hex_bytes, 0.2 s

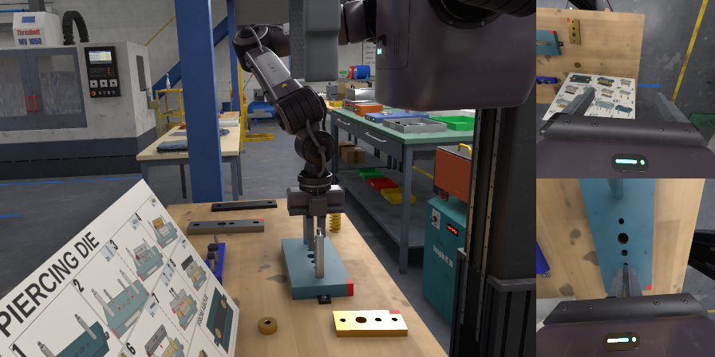R 85 350 793, 0 100 0, 100 0 5, 8. L 32 -5 328, 0 100 1, 2 1 -100, 110. Base. Camera 431, -1 25 97, 100 4 0

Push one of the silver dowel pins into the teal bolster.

7FF7FC836800800800FFF800800800800800800000800800800
